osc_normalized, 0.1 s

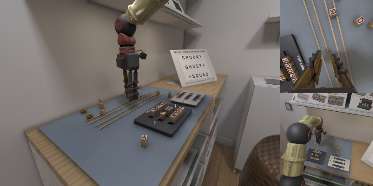R 563 299 76, -1 -1 -100, 99 15 -1, 28. Camera 68 533 261, 83 -47 -31, -50 -86 -3

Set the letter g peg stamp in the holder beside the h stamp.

[0.145, 0.118, 0.004, -0.002, -0.002, -0.080, 0.58]
